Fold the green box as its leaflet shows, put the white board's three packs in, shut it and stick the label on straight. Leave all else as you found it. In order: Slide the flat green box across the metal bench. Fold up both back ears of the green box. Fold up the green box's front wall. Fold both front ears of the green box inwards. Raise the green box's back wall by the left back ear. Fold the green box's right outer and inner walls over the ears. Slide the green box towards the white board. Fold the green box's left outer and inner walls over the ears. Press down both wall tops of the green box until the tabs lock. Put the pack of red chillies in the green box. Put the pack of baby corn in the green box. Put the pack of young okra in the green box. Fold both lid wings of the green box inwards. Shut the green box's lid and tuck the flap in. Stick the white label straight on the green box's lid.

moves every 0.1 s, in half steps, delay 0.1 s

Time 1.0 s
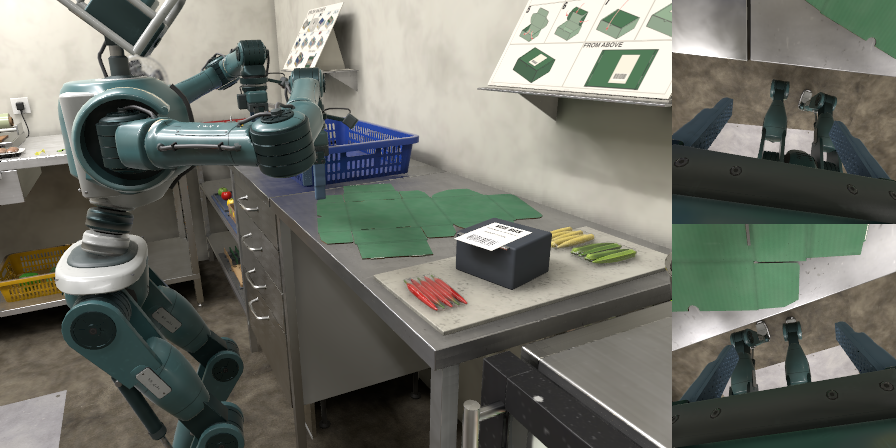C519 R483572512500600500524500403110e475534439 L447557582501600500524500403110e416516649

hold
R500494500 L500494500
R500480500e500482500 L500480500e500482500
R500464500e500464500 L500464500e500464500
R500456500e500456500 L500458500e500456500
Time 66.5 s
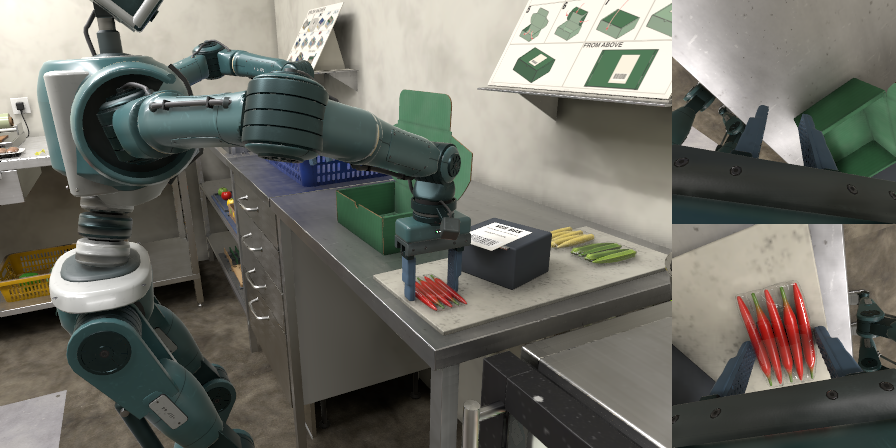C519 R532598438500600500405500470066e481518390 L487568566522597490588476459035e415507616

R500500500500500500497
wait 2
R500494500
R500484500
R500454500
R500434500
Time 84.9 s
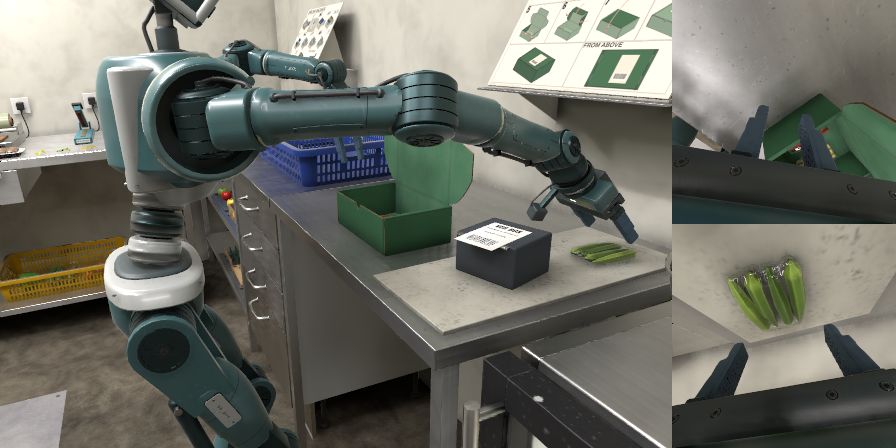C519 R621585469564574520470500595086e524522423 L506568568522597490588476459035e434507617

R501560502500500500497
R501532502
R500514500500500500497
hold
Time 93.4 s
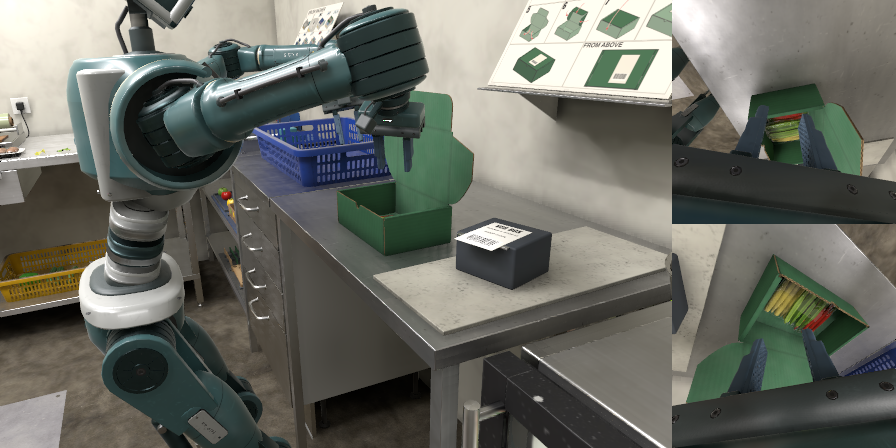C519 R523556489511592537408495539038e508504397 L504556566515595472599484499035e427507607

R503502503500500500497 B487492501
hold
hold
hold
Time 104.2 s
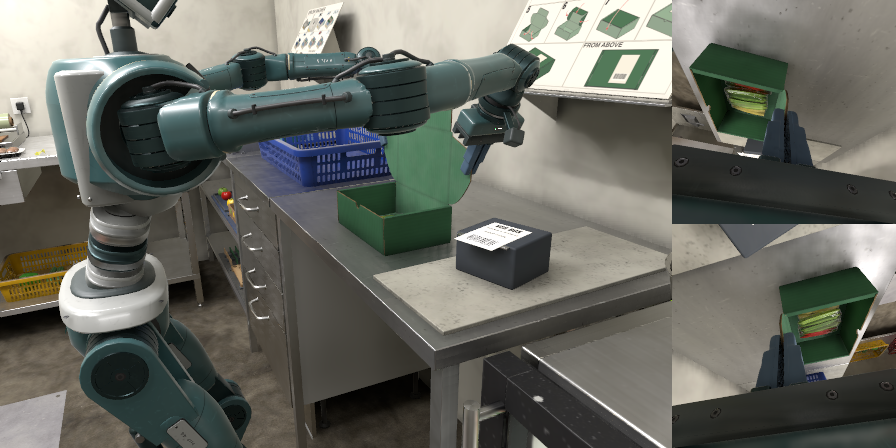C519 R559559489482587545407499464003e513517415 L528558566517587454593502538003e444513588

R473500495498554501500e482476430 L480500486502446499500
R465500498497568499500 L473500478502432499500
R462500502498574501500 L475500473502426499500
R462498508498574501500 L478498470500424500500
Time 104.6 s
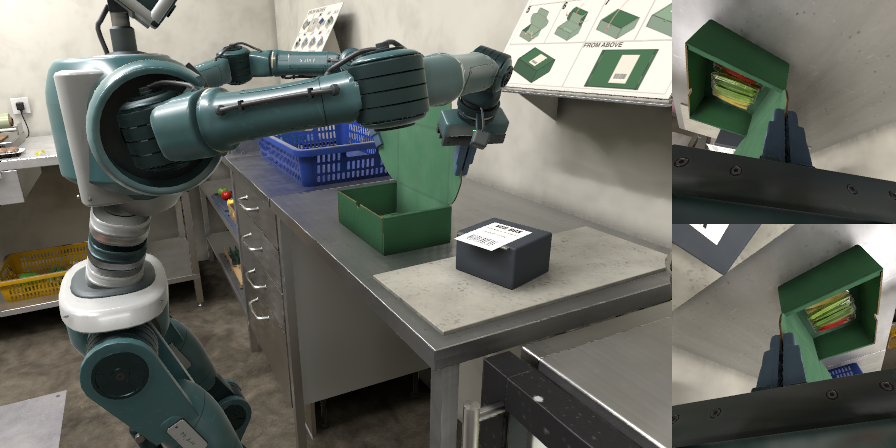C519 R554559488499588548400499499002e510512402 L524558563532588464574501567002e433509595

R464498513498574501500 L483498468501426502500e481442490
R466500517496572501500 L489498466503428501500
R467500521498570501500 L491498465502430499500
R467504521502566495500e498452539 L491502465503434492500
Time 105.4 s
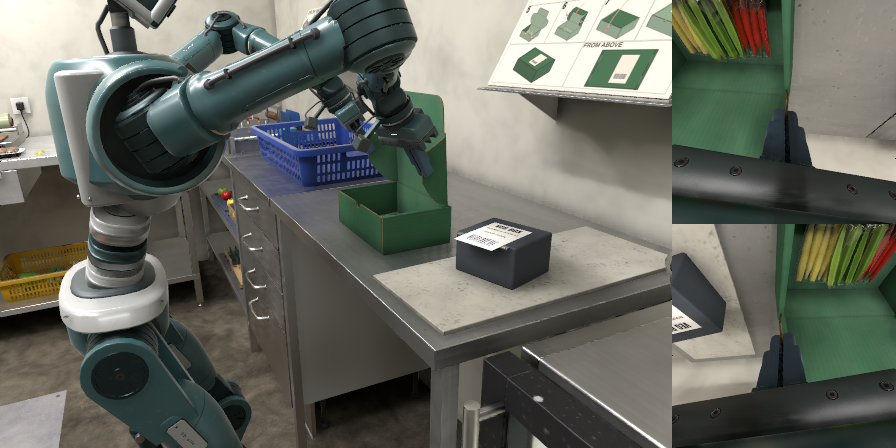C519 R539560494549582529447502585002e506496406 L517560550555583511481499598002e432490588

R475522512519538476500 L492518473505462468500
R477526507518524474500 L488522481507476467500
R479528501517512470500 L486526486511488466500
R483528496513500472500e511528524 L486526492514500469500e531524486
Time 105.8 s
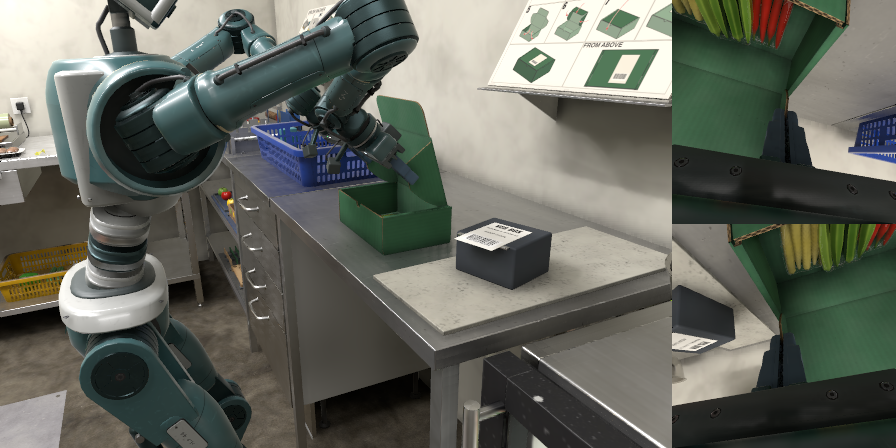C519 R534564496571567522473497596002e508497417 L515564544567568532454504589002e442491581

R487526494510494475500e508524516 L488524496514506475500e525524488
R491520493504486481500 L490518502515514484500e512516498
R495514491495480487500 L492514507516520492500
R497508493493482494500 L497506508513516499500
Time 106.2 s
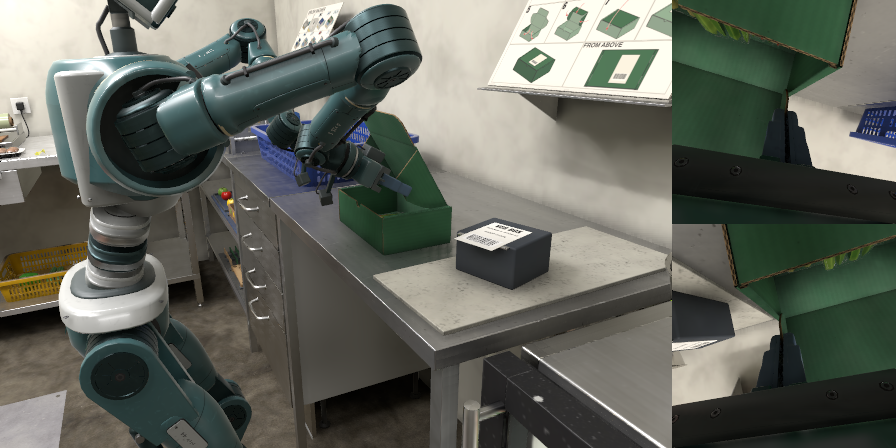C519 R531569494583548528469497595002e510502421 L512569543580549535458504591002e447496579

L499502503
hold
hold
R494504502501500502514
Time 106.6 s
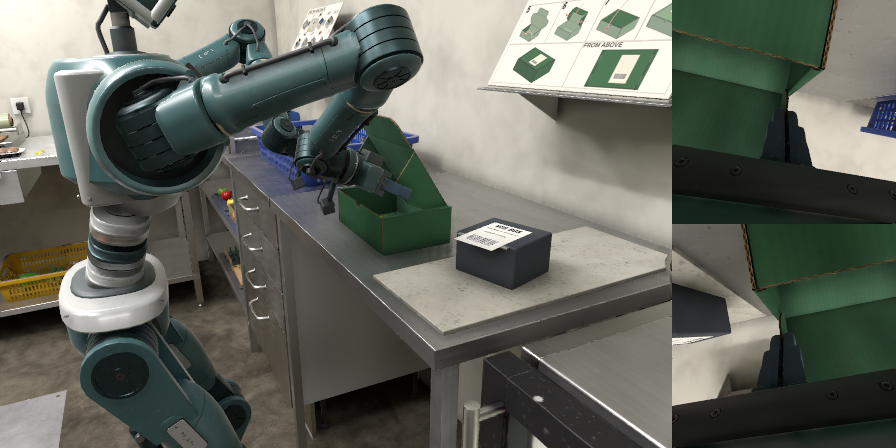C519 R531570493583546532463502593002e510502419 L511569544583547532464500593002e445496581

R488502502501502504516
R482496498500502506500
R480484493497500508500
R469472486493500515500
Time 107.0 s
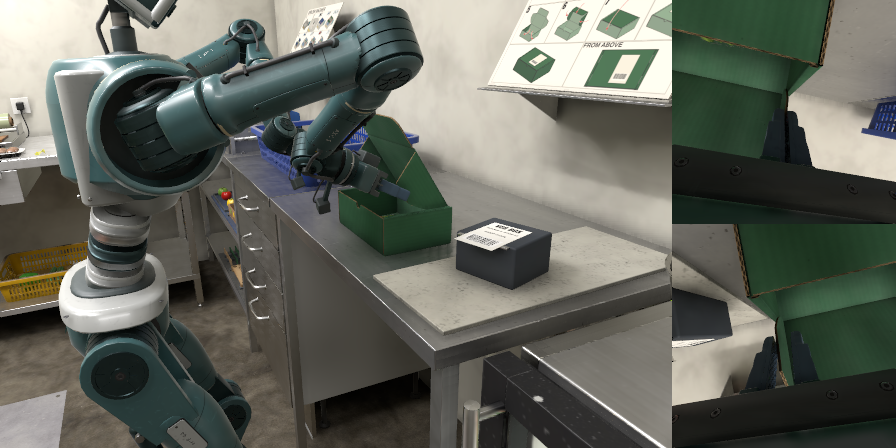C519 R529570493582548531464501593018e510502420 L511569544582548531465500594002e445496581

R456458485489498521500
R448440488472484515500e464426479
R444422493455468504500e452406486 L501500502
R444416500449460500500e446410486
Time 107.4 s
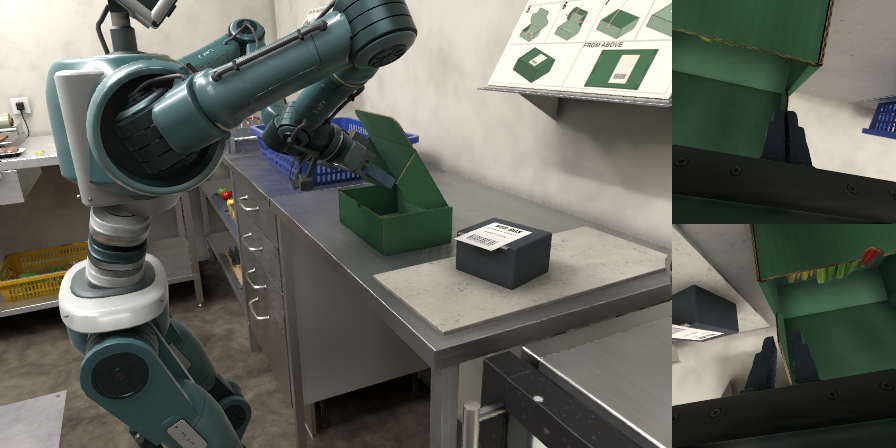C519 R520561490574560529460507591018e506492415 L511569544582548531465500594002e445496581

R451418501447458501500e444422483
R473426513451454506500
R492434524453454511504
R506440534455452517500
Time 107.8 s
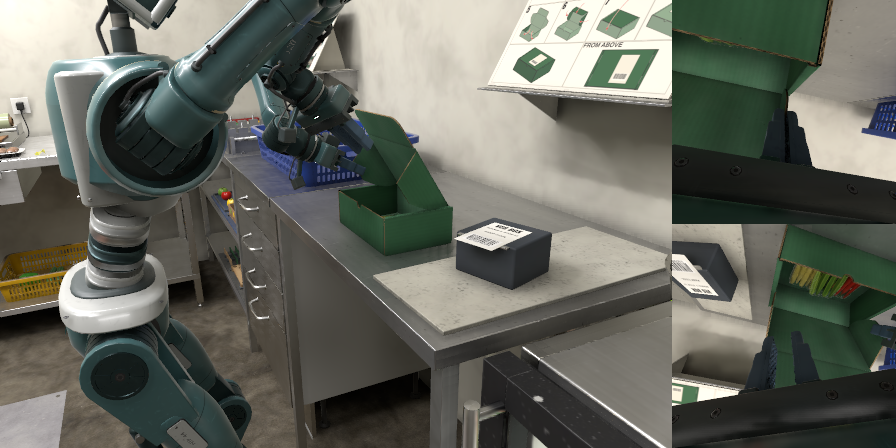C519 R510544491565572526434536566018e495476411 L511569544582548531465500594002e445496581

R513446540458452518500
R520448542458450518500
R525454542458450520514
R541474553463448521500
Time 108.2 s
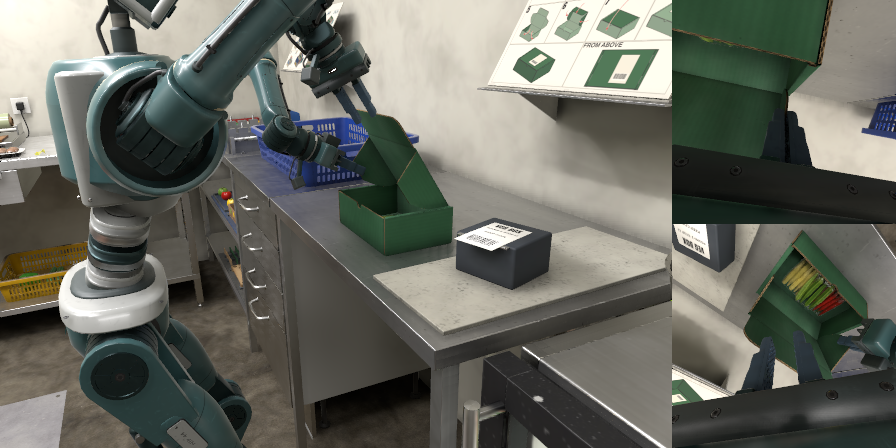C519 R512531499547586520413541527022e494474415 L511569544582548531465500594002e445496581

R561498565467446521519
R573514569473448519500
R575520568477452517515
R547526544484466515500
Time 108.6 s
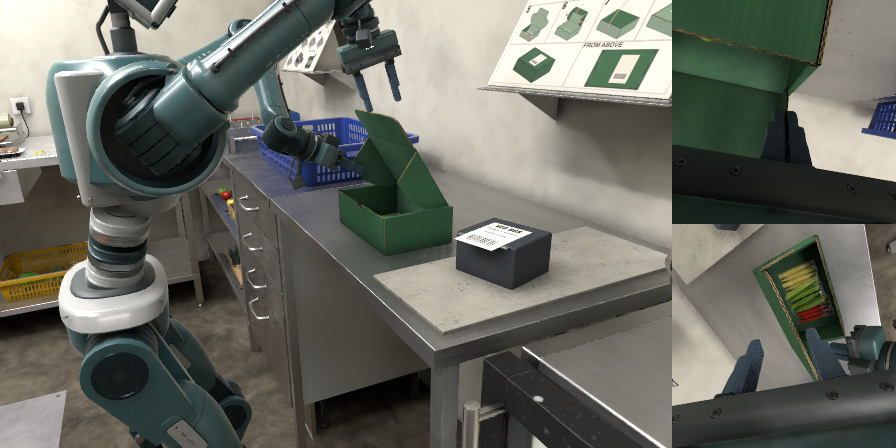C519 R523529512526596511406528482050e500481432 L511569544582548531465500594002e445496581

R508536514492484512507
R485536493
R479530489
R482534492498502501500
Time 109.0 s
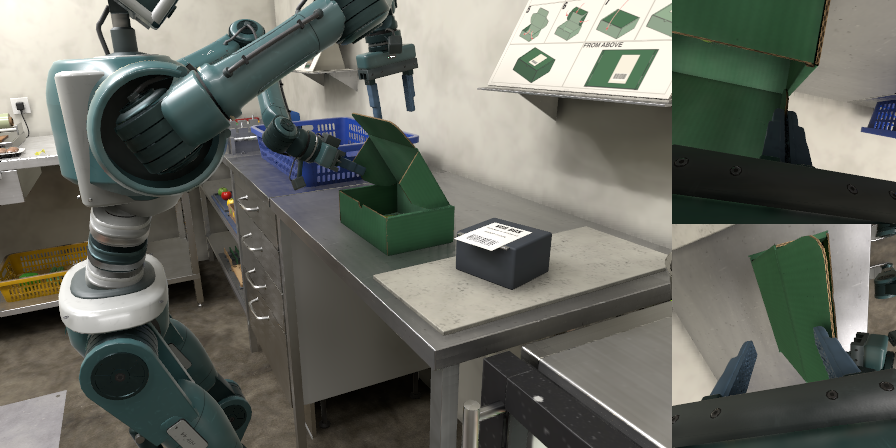C519 R527535517516599506408517466065e502488441 L511570544582547532464499593002e445496581

R485542493498502505503
R487550494497500508500
R492554495497500508500e509518501
R499554498497500510500
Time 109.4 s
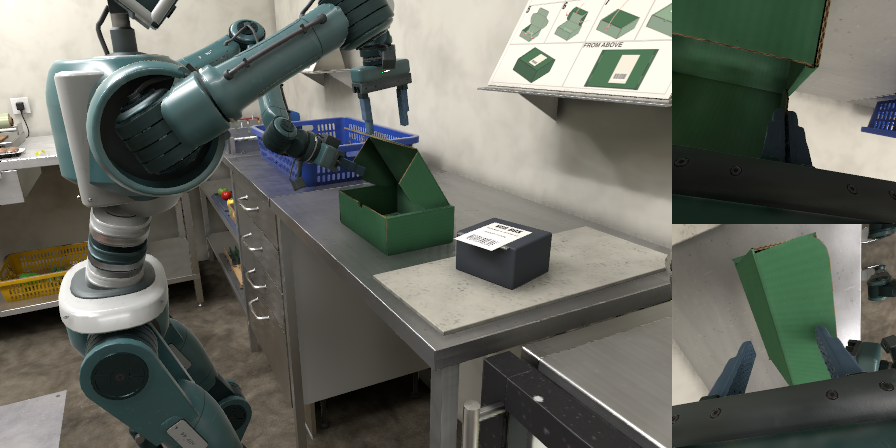C519 R523542516512599504407513466068e504490440 L511570544582547532464499593002e445496581

R504552500495500510491
R504548500496500512500
R504546500494500513483
R509534501499502498500
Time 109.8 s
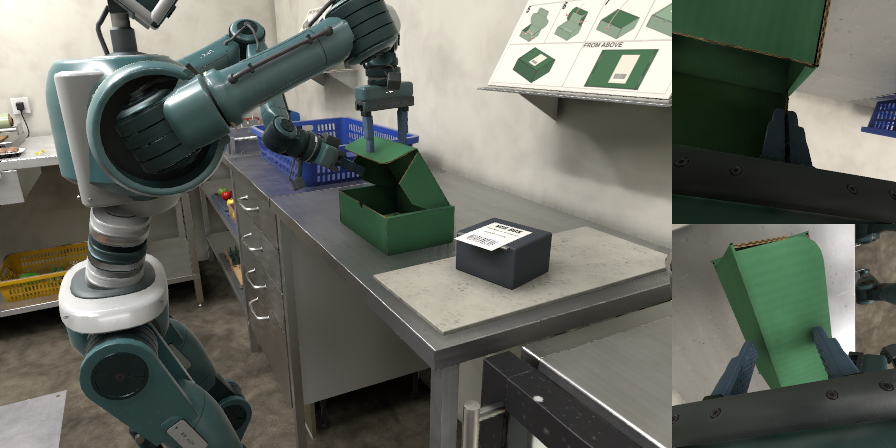C519 R523553516503600501406503465060e506496442 L511570544582547532464499593002e445496581

R504534500506502481500
R502530499509500479500
R501522497505500490497
hold
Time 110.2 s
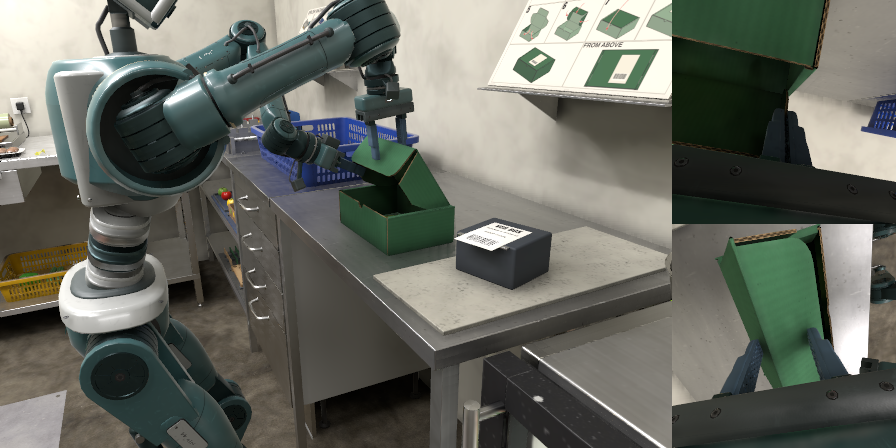C519 R525556516513599505407514466052e506495440 L511570544583546532464499593002e446497581

hold
R497516497
L502498499500500500514
L504498499
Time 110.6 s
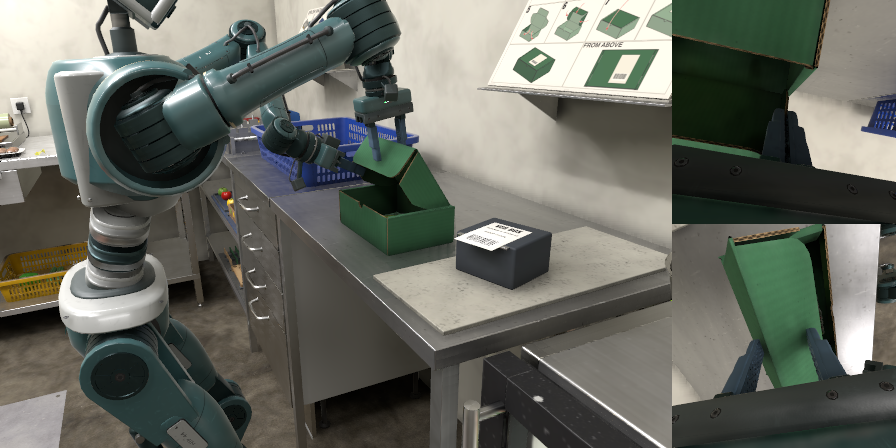C519 R525556516514599506407515466050e506495440 L511570544583547532464499593002e446496581

L501498497500498504513
L492492490498500507500
R498512501501498497497 L479480484493500511500
R504516500506496487500 L462462478492500518500e467452504
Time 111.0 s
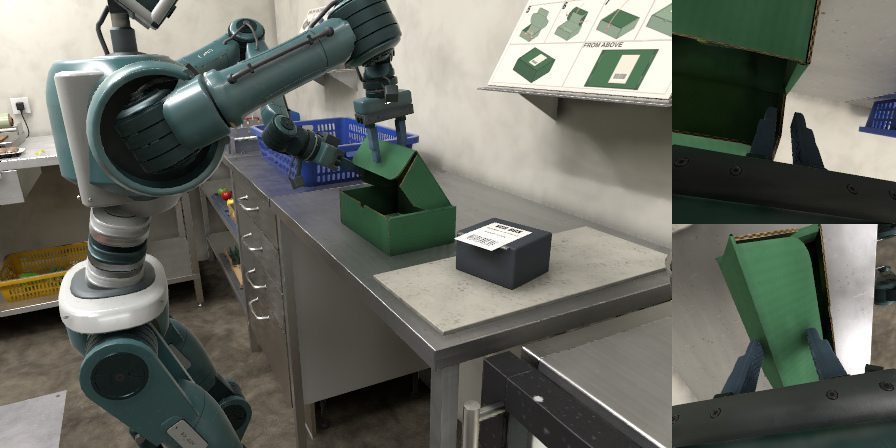C519 R525556515513599504407514465050e506495440 L510569544581550533463498593018e445496580

R504526500511496472493 L456446487495508526500e439448521
R499536496517498459500 L458442514504524533500e401470559
R488546496518500457494 L464440535511538534500e377492577
R485538495516500464500 L463456550515544535500e379514571
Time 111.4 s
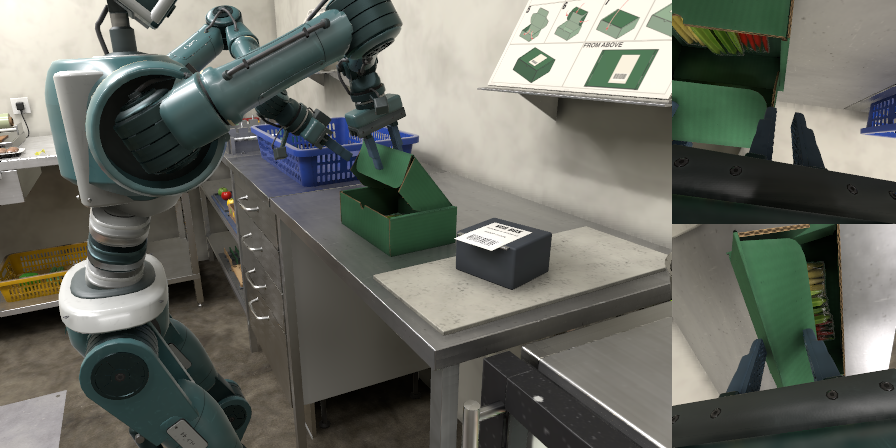C519 R525560515534593513414536465040e506493436 L501559544572565525475491596018e433488586

R483536494511500472497 L473472553516546530500e394536564
R482536492509500479500 L480494561514548527500e407552554
R482536492 L487512567515552522500e423562544
R482534492500500500500 L489520573515554522500e434562536
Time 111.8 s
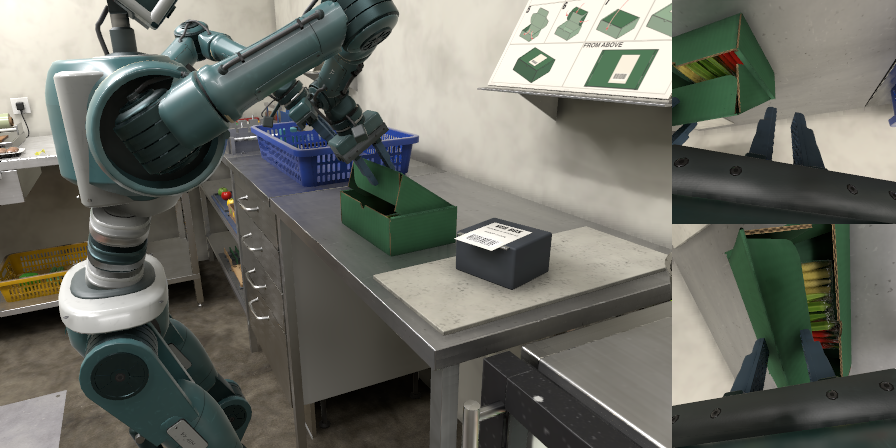C519 R521567514551584521423555469037e505490435 L496554556563578509511479597018e410494599

R485530493498500505500 L490520559513542517500e456540519
R486530492497500508500 L495512532507524508500
R486526492493500520517
R481522490482500543500
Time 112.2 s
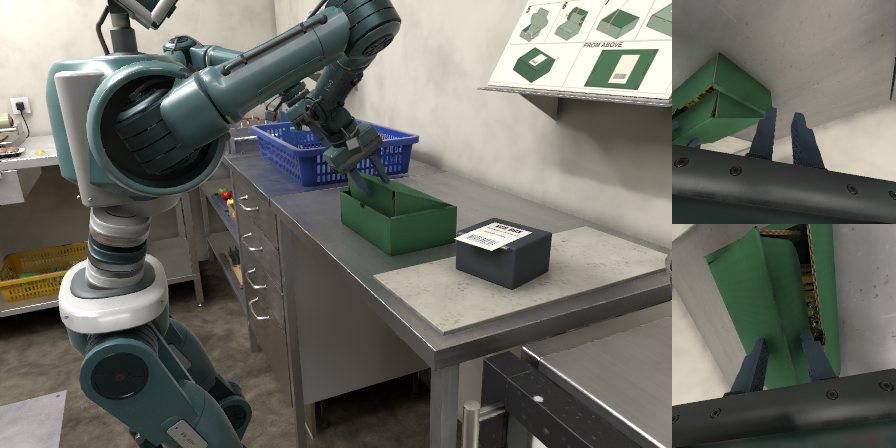C519 R518573512548586519420551468037e505492437 L494557566556583500537475590018e399503604

R477516490479500553532
R477520490484500542500
R479528491490500525516 L500500500
R487532494e505514507
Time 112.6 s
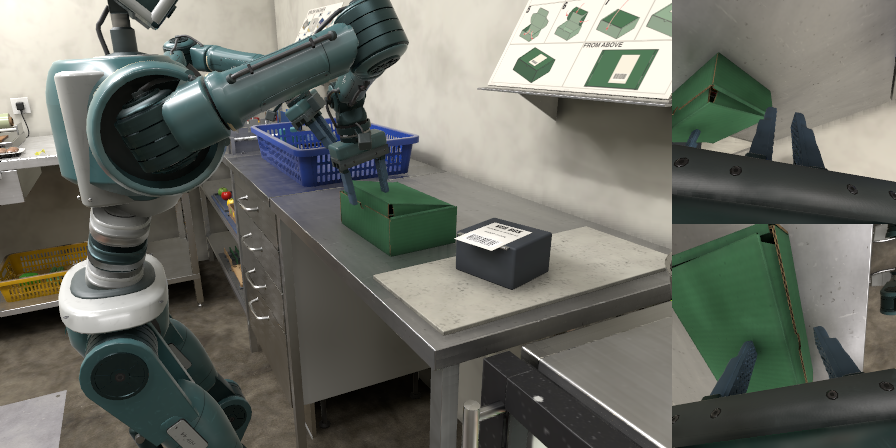C519 R513577510519598507409520463070e508498436 L494557566556583500537475590018e399503604

R495532498499500503500e503510507
R497524499
R497516499
hold
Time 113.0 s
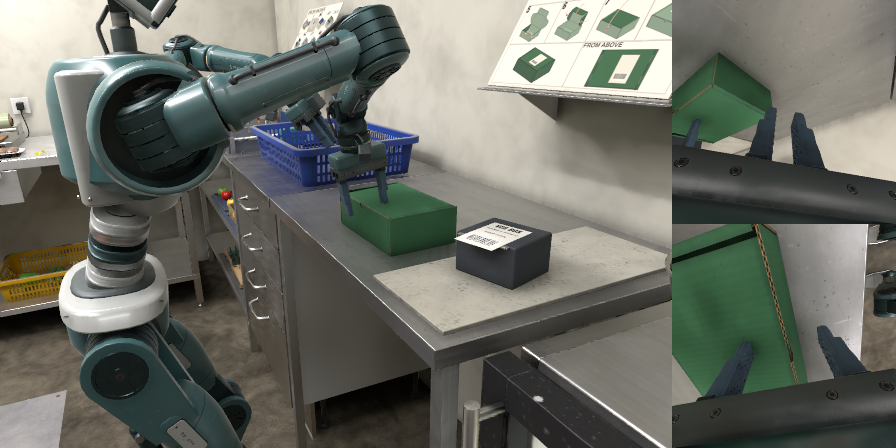C519 R512582510517598507409518463073e509501437 L494557566556583500537475590018e399503604

R497508499
hold
hold
R506474481501498497487
R516444458505496492482
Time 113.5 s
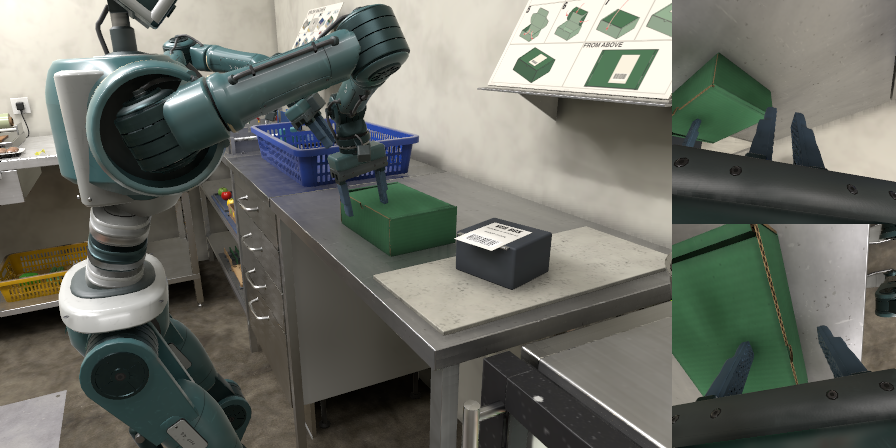C519 R512582510518598507409519463073e509501437 L494557566556583500537475590018e399503604

R534450425512492481500
R541482399516490475491
R544500385517488470500e483496359
R544502385518488469494e471514351
